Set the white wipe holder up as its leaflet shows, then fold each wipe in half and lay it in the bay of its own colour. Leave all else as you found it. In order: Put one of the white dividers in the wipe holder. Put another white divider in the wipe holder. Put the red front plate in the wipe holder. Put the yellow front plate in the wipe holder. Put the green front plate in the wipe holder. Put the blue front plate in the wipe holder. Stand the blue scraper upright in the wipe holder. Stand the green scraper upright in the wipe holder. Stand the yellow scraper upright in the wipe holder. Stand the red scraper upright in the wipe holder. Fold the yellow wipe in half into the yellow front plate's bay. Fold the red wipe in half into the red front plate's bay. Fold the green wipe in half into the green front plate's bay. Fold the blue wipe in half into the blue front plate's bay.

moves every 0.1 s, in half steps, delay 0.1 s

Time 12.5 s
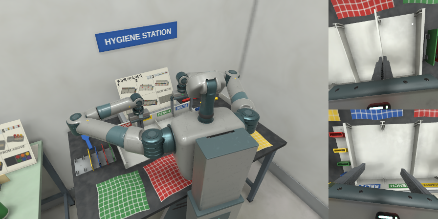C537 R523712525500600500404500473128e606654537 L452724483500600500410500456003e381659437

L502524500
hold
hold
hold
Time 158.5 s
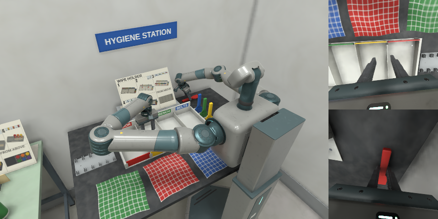C537 R549746616537591519453500588023e595657563 L467711464500600500415500448052e430640387

R504496498
R504490498
R504474498
R502456500
R502436500
R504426498500500502500
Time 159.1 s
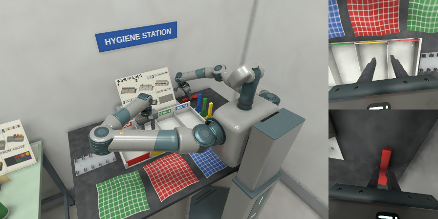C537 R549743616537591519453500588023e596655563 L467711464500600500415500448052e430640387

R512424496502504508500
R520424495504510514500
R532430493507518524500
R540434491507522532500
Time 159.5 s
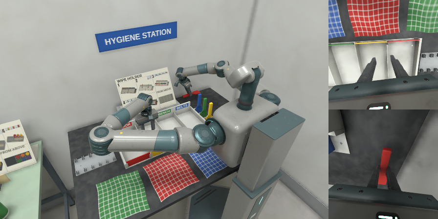C537 R550732615534592520455498589023e601647565 L467711464500600500415500448052e430640387

R546438489507526538500
R548440489507526540500
R548440487507526540500
R546440489507526540500
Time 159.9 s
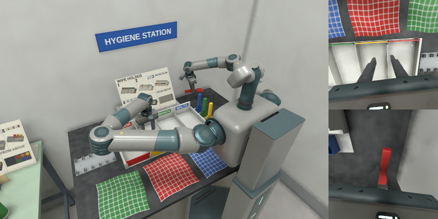C537 R556722614520596521468486594023e621638569 L467711464500600500415500448052e430640387

R542442489507526538500e618470497
R538450491507522532500
R528464493505516524500
R518476496502510514500
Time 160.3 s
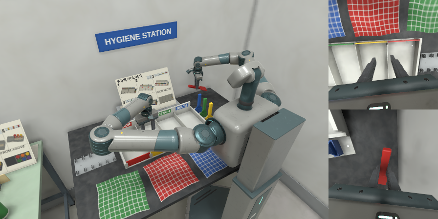C537 R563713613502597524485477596023e641632569 L467711464500600500415500448052e430640387

hold
hold
hold
hold
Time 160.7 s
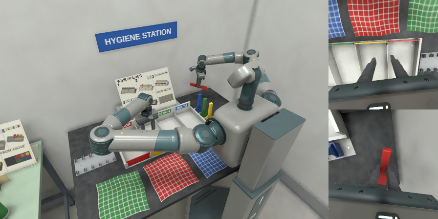C537 R565711612497597524491475596023e646632568 L467711464500600500415500448052e430640387

hold
B496497499
B488492496
B478487493
